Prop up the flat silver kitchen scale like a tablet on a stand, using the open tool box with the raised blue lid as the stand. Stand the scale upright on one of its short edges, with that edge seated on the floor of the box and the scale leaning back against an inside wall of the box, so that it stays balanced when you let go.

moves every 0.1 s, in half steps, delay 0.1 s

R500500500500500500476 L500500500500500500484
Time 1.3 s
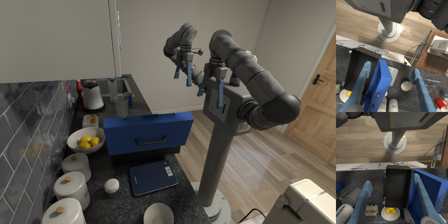C529 R525576487500600500547500412124e506544561 L553579432500600500547500412124e589550366

R502516501498502499500 L501502485502500501500e521500490
R508540502497504501460 L504506462503500504460e550504476
R516574499493508501460 L504512426508500506460
R525608495490514502460 L502520394512500511460
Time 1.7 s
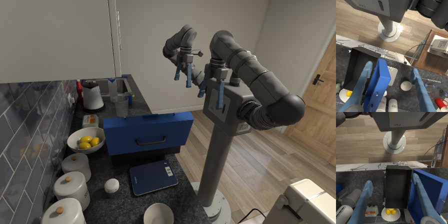C529 R526580487500600499546499411108e505546561 L554580429499600501547501412105e592550364

R532634485486518502460 L488536368518500514463
R541652472484520501460 L471552355520500517460
R548658455481524502460 L447570361523502521467
R551658439479526501460e449612433 L423586373526500524462
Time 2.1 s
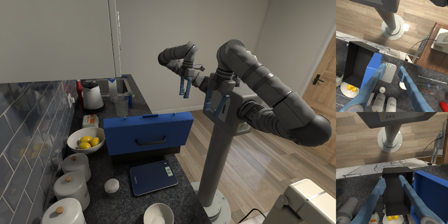C529 R531600484498600492538494408032e496559561 L551585409492599511546514413031e607561354

R553652422477528502500e459608414 L402600397528500528500
R554644406475528501500 L384608419530500529500
R553634390472530502500 L372614442530500529500
R553626379472532502500 L367618462530500529500
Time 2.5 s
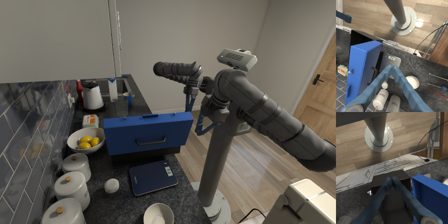C529 R538624472494598481523483404000e489575548 L536601393479594527542534416000e617578347

R549616368470534502500e506580364 L364620480532500530500
R547608358470536502500e517578361 L363622496532500530500
R540600350465540502500e529576360 L365624510532498530500
R532594344462544505500e540564363 L367626524530498529500
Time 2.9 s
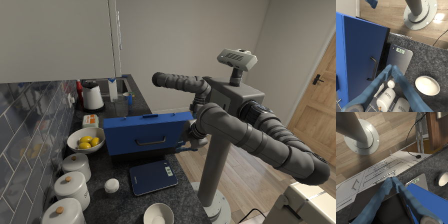C529 R546643451488594469506470405000e489588527 L515619390467584542536553423000e615590345

R519588339459550506500e551532369 L371626538528498528500
R508580334456554507500e563494371 L375626551526498524500
R490572334451558509500e573464373 L382626565523498521500
R472562338448562510500e586450375 L386624579520498519500
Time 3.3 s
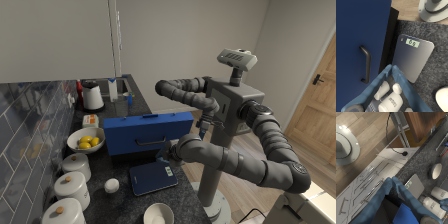C529 R550656426475586455482451415000e496594506 L495639395457572554528568432000e607602345

R455550354448562510500e588452388 L397616584515498514500
R447534374452556507500e584462406 L411604583
R446522403461546507500e572468429 L429584574505498507500
R452512431468536506500e556474448 L447564560
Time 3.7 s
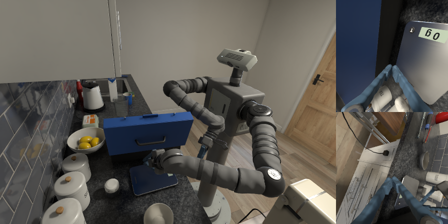C529 R544665404456572446461431440000e510588487 L480657407452565559523574438000e594613350

R463504454479524505500e540480466 L465542543
hold
hold
R493498496497502501500
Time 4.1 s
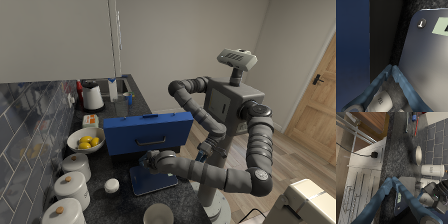C529 R539666397447565445455424453000e517584481 L474663413451564559523575438000e588618353

hold
hold
L498502504
L492510512
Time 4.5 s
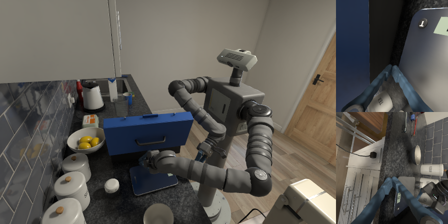C529 R539666397447564445455423454000e517584480 L474664413450563559522575438000e587619353

L483522520
L477532528
L472536533
L475534532
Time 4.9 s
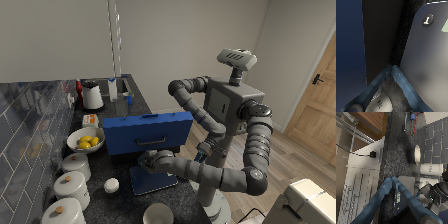C529 R539666397447564445455423454000e517584481 L472667416451563559523575438000e585620355

L479528523
R501500498500498500500 L494518508
R504500497500496500500 L507508490
R505500496499494502500e502492501 L524504474
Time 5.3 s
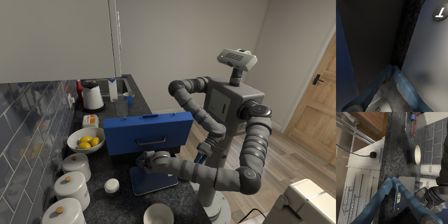C529 R539665397447564445456423454000e517584481 L469671420450563560522575438000e581623357

R505500494499492502500e502488501 L538504461
R505500491499490502500e502484501 L550504454
R506498492497488501500e501482503 L556504452
R505498491497486501500e500482504 L557504450
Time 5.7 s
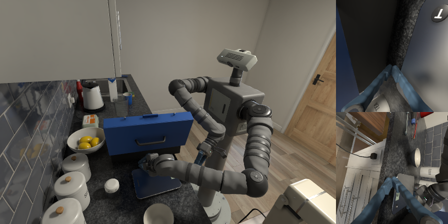C529 R539666396449564442458423452000e517583481 L474671415450563559522575438000e586622355

R506498492497486501500e500482504 L555504454
R505498491499488502500e503482504 L543504464
R504498493499490502500e504484502 L534502472
R504498493499492502500e504486502 L525492477
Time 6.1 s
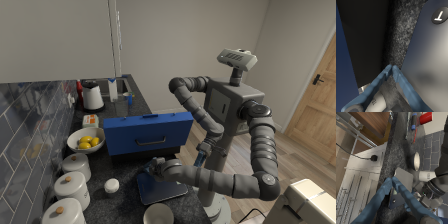C529 R540665395453562438462422450000e518580481 L482670409450563559522576438000e595621351

R503500495499494502500e502490501 L523478473499498497511
Re502494501 L521468463500488487500
L517460453497476474528
R500500500498498499500 L515460440497462458500
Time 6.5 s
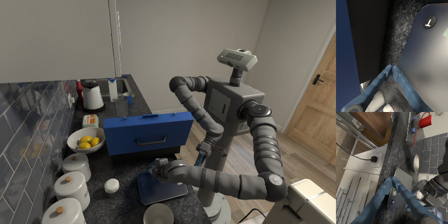C529 R541665394454562436465421450000e518578481 L485666403451566557529574440001e599618349

L517468430495450444540
R500500500 L518476424493440434523
R500500500500500500500 L518484424493436429520
L516488429492434427500
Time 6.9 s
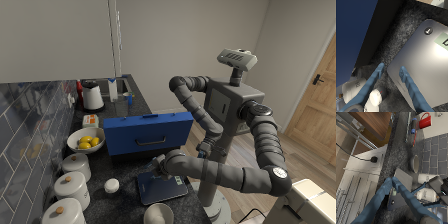C529 R541665394455561435464421450000e518578481 L488662392460582542567557452060e596608348

L516492434493432425517
L515496440493432425500
L513498448493432425515
L511500456492432424500
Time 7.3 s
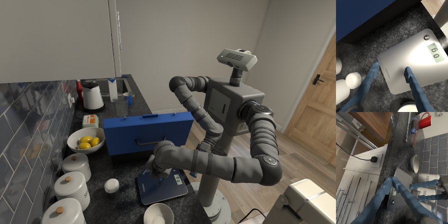C529 R541665394455562435465421450000e518578481 L490661383480593530593528477082e587601351

L509500464491434426510
L506500479491438430500
L504500488492442436504
L498502499493452447500
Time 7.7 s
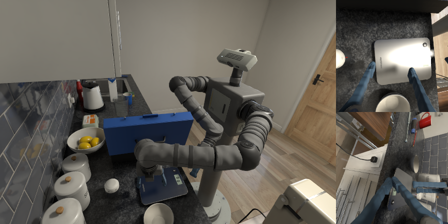C529 R541665394455562436465421450000e518578481 L491662378508597525599489512103e572594360

L497500505496462460500
L497500505497476474500
L498500504
L499502502498496495500
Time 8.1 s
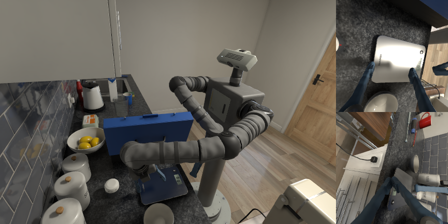C529 R541665394455562436465421450000e518578481 L491662378524594526590469531104e559593370

hold
hold
hold
hold
